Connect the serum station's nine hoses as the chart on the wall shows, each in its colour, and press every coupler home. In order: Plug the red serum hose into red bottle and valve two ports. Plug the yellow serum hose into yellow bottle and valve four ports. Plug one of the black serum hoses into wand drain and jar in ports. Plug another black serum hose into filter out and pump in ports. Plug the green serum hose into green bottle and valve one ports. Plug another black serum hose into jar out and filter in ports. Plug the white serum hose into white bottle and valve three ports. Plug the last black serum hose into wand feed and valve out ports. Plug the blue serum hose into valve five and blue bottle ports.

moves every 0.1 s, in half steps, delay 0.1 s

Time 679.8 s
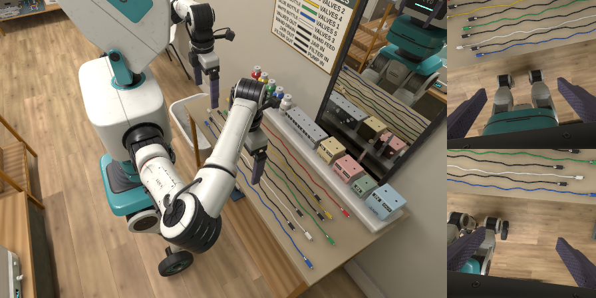C551 R513659367500600500544500410128e485606299 L483647433500600500545500411128e455602500

hold
B500500498
B500500492
B500500485
B500500477
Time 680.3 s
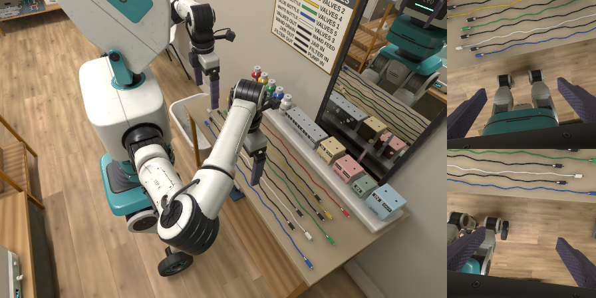C551 R513659365500600500543500410128e484606298 L483647432500600500543500410128e456602499

R499500498 B500500469
B500500461
B500500455
L499500498 B500500449
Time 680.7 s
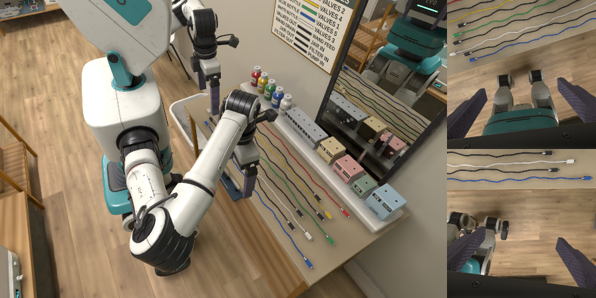C551 R508659355500600500534500406128e474607292 L485647425500600500534500406128e464602495

B500500443
B500500437
R499500498 B500500433
B500500429
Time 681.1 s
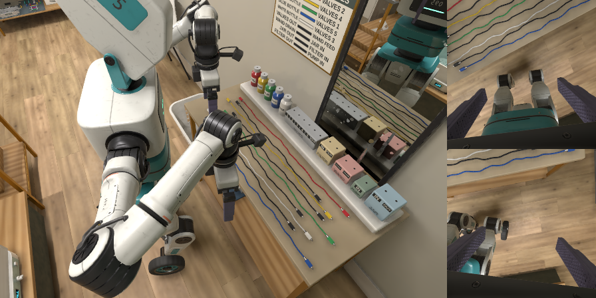C551 R499659341500600500519500402128e453607283 L487647413500600500519500402128e478602484

B500500425
B500500421
L499500498 B500500419
B500500418
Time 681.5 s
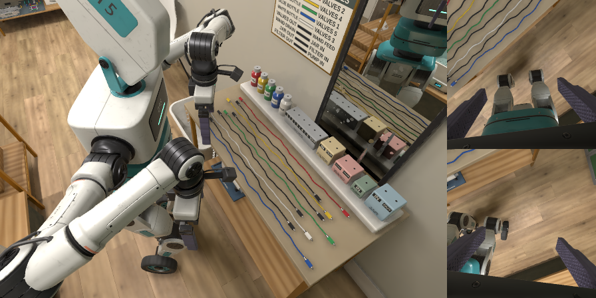C551 R478659320500600500493500400128e424607276 L486647393500600500493500400128e494602467

B500500418
B500500418
B500500418
B500500419
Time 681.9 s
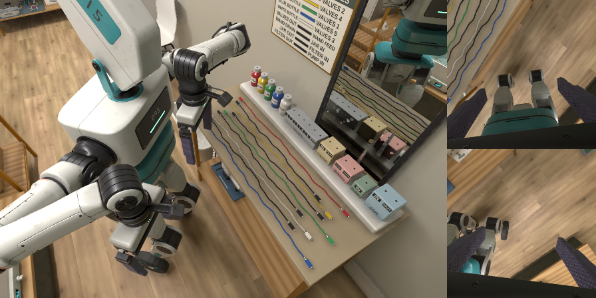C551 R454659306500600500468500405128e390607277 L480647375500600500468500405128e506602444

B500500422
B500500425
B500500429
B500500433
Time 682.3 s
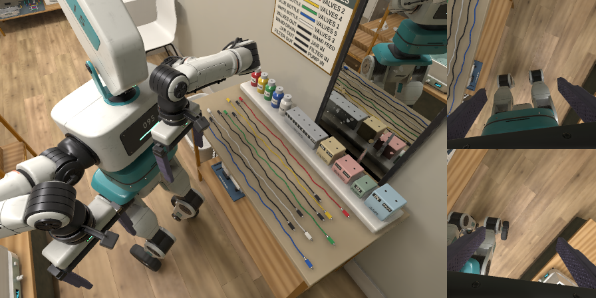C551 R432659299500600500449500414128e360607286 L471647361500600500449500414128e512602420

B500500437
L502500499 B500500443
B500500449
B500500455
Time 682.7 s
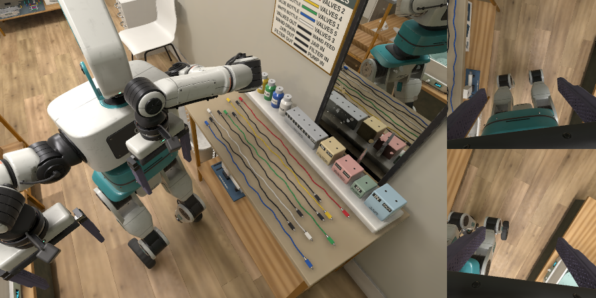C551 R409659297500600500432500427128e337607298 L460647349500600500432500427128e513602400

L501500502 B500500462
B500500470
R503500501 B500500477
B500500484
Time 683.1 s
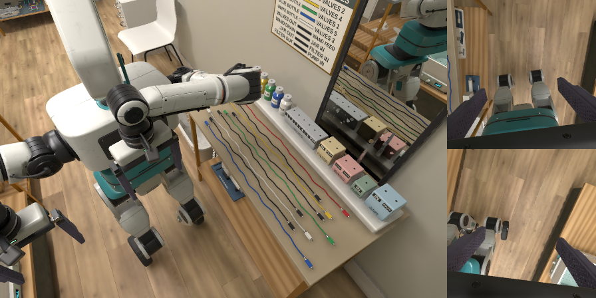C551 R397659298500600500424500435128e325607307 L454647344500600500425500434128e511602388

R502500499 B500500492
B504500498
L503500501 B513500500
B526500500
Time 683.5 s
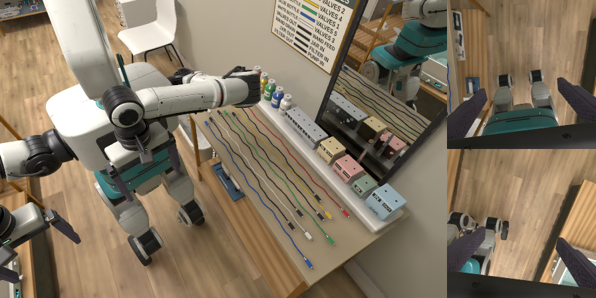C551 R395659298500600500423500436128e322606310 L453647343500600500423500436128e511602385

B539500500
B550500500
B557500500
B561500500
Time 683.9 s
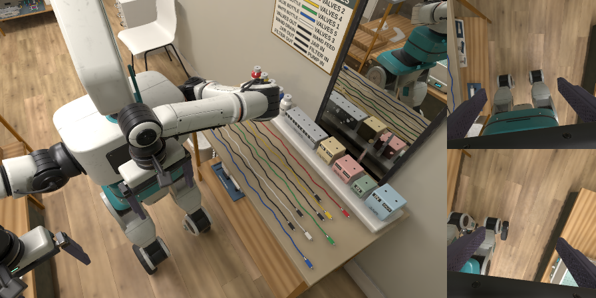C551 R407659284500600500423500436128e332606298 L465647329500600500423500436128e521602373

B562500499
B560500499
B555500500
L498500501 B547500500
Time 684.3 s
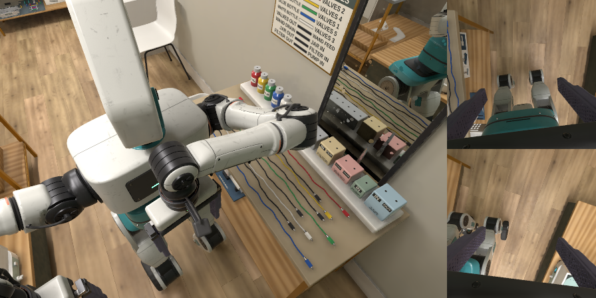C551 R424659263500600500423500436128e349606277 L482647308500600500423500436128e538602352

B538500500
B526500500
B513500500
B503500502
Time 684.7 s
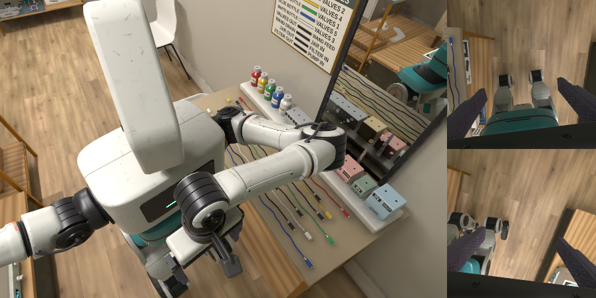C551 R434659251500600500423500436128e361606264 L492648296500600500423500436128e549602339

B499500507
B499500515
B500500523
B501500530
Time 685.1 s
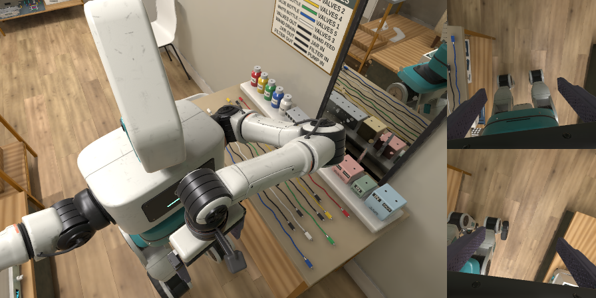C551 R437659251500600500425500434128e363606261 L493647298500600500425500434128e550602341

R503500501 B501500537
B500500544
B500500550
L501500502 B500500555
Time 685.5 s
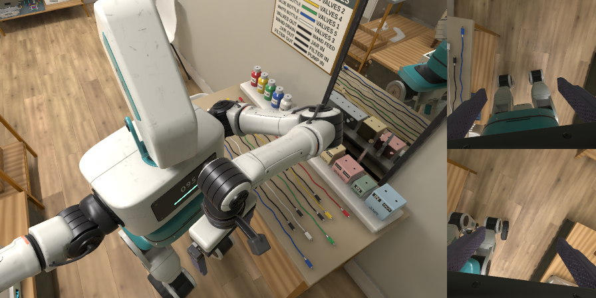C551 R449659250500600500432500427128e375606252 L500647302500600500432500426128e552602352

B500500561
B500500566
B500500571
B500500574
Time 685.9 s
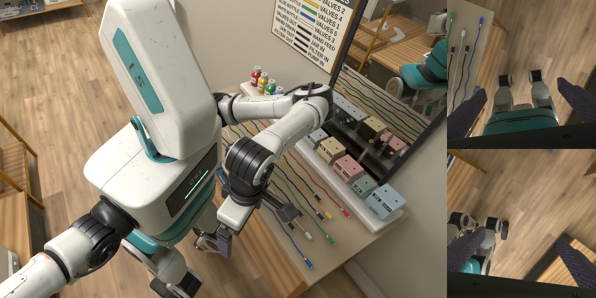C551 R472659252500600500449500414128e396606240 L511647314500600500449500414128e552602371

R502500499 B500500577
B500500580
B500500582
L501500502 B500500582
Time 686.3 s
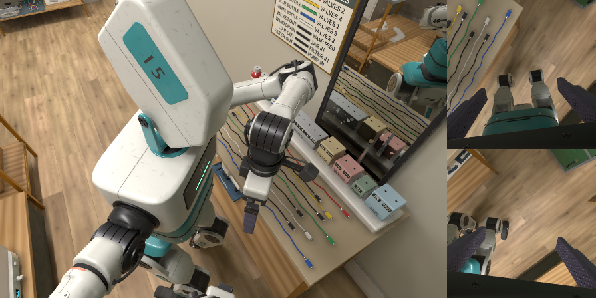C551 R497659261500600500471500404128e426606231 L520647330500600500471500404128e547602394

B500500582
B500500582
B500500582
B500500580
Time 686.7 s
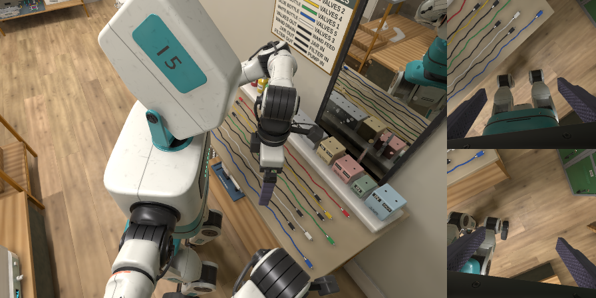C551 R521659276500600500496500400128e459606229 L525648349500600500496500400128e535602418

B500500578
B500500574
B500500571
B500500566
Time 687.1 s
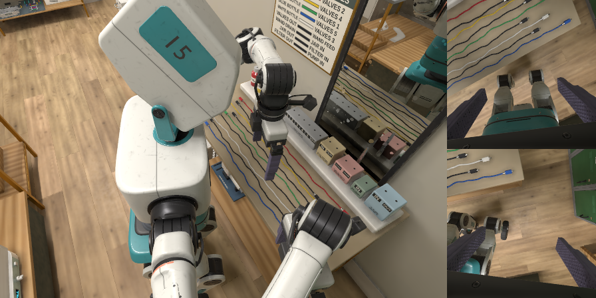C551 R538659294500600500519500402128e490606235 L526648367500600500519500402128e519602436

B500500562
B500500556
B500500550
R499500498 B500500544
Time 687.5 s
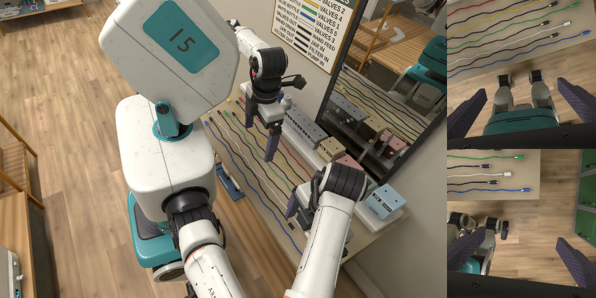C551 R549659312500600500537500407128e513606245 L524648380500600500537500407128e504602448

L501500497 B500500538
B500500531
B500500523
B500500516
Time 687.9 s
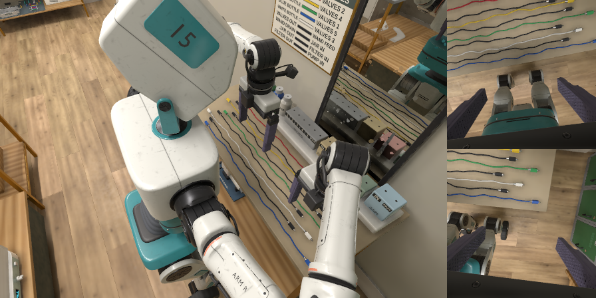C551 R554659323500600500547500412128e526606253 L521648388500600500547500412128e493602453

R499500498 B500500508
hold
hold
hold
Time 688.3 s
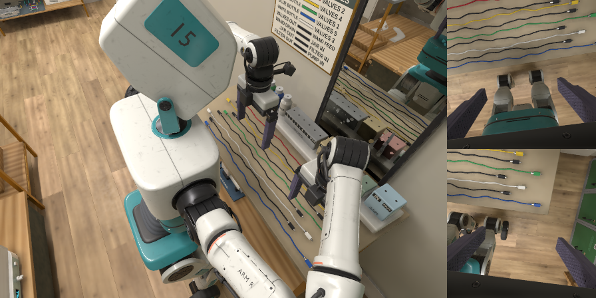C551 R554659324500600500548500413128e529606255 L521648390500600500549500413128e490602455

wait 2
L502502499498500501500
L505504496494498500500
L509506494489494500500e493502514
L512508493483492500500e487502522
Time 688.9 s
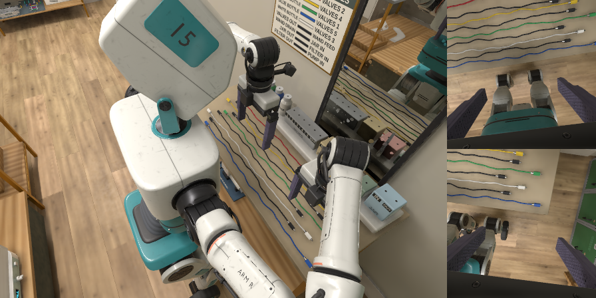C551 R554659324500600500548500413128e529606255 L521648389500600498549498413128e490603455

L520510490476490499500e484508530
L525514488471488499500e482512535
L532512487467484498500e478516541
L539508489461480499500e472518548
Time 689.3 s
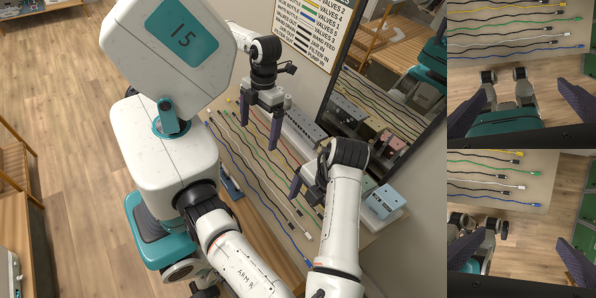C551 R554659325500600500548500413128e529607255 L525650387501598481556484418128e487605461

L549504493457474496500e467522552
L558500500455470495500e462524554
L566494508451468492500e456530557
L574488522449464491500e450532557
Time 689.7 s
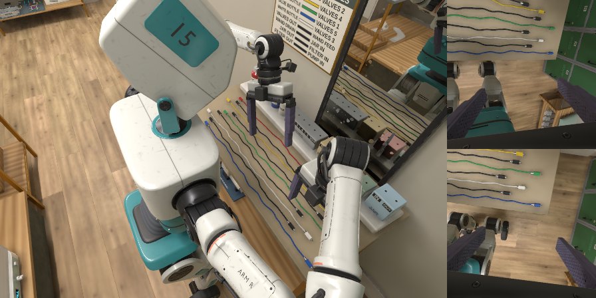C551 R554659325500600500548500413128e529606255 L536651385510588453568460439128e480609472

L581484541448458489500e445532555
L587482560449452486500e439534553
L589482582451448485500e435534548
L588484607453446485500e435532542
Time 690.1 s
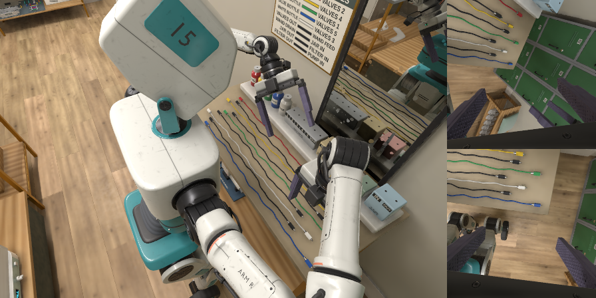C551 R554659325500600500548500413128e529606255 L553648394535563430576437482128e468616484

L580488629456442483500e430534539
L570496651459440484500e427534534
L555504668464438485500e425532528
L538512679469436487500e429530522
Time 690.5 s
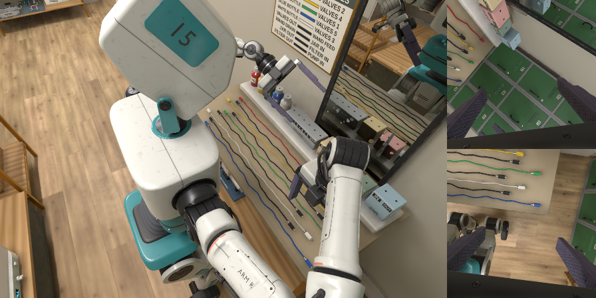C551 R554659325500600500548500413128e529607255 L570646422570533437564432536128e453624492

L520520682473438487500e430526518
L500528681478440487500
L484536675481442490500
L470536661484448493500
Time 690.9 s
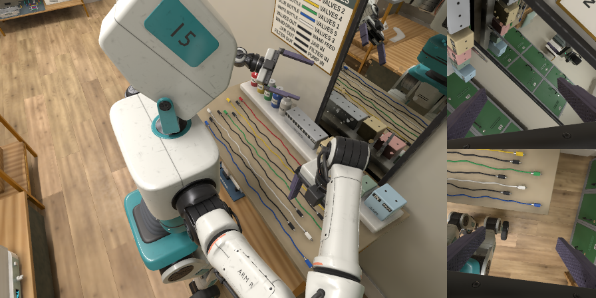C551 R554659325500600500548500413128e529606255 L575651461595515472531439573128e438631496

L461538643488452496500
L457538623490458497500
L459532601492466497500
L464526577495472498500
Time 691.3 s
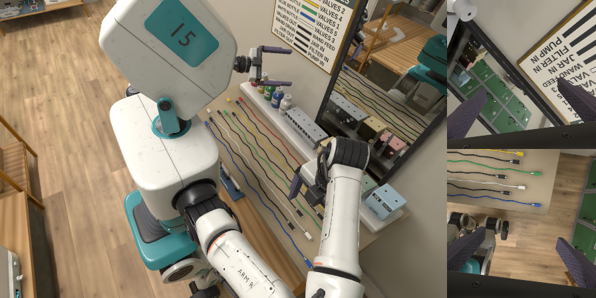C551 R554659325500600500548500413128e529606255 L566658493599509506500447585128e427635497

L473518552497480499500
L485510528498490501500
L496504510
L499500503500498500500
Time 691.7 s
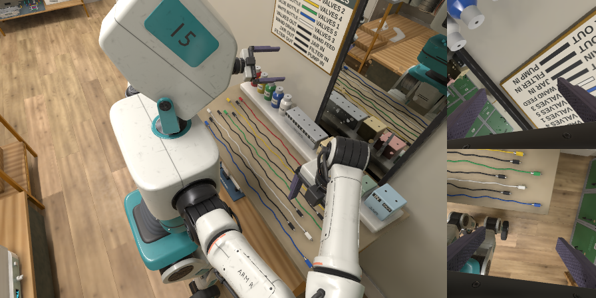C551 R554659325500600500548500413128e529606255 L560663505598509520487449585128e422636496

hold
hold
hold
R501500502
R502502506504502500500
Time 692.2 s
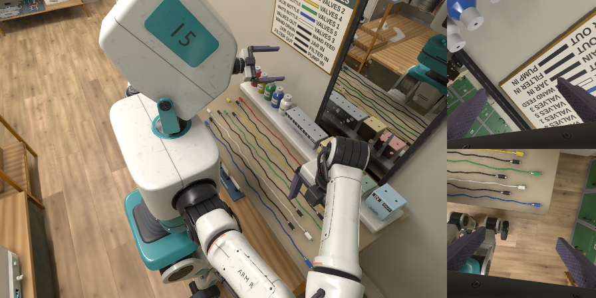C551 R554659325500600500548500413128e529606255 L560663506597509521486449585128e422636496

R502506510510504503500e498508494
R504508516512506504500e494508491
R505510524517510506500e494512491
R508510529522512506500e495518487
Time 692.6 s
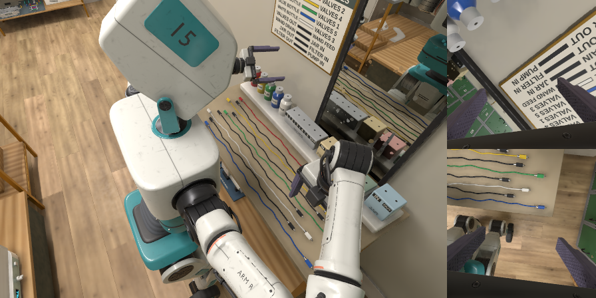C551 R555660326499600505547505412128e529607254 L560663505597509521486449585128e422636496

R510510535526514507500e494522485
R513510542531516507500e494526485 L500500500
R518508549533518508500e496530484
R523504551537520511500e496534484
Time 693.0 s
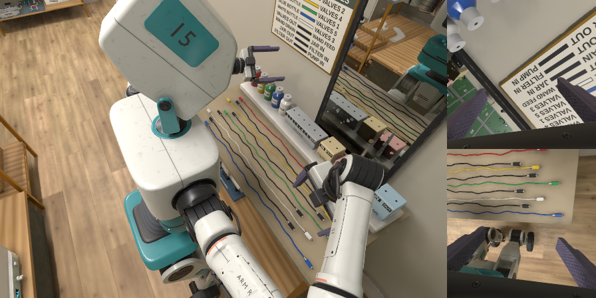C551 R557662334495597526535526410128e527612251 L560663505597509521486449585128e422636496

R527500556541522511500e496538484
R533496560543524511500e498542486
R538492562544524512500e504546488
R543490563546526514500e503546490
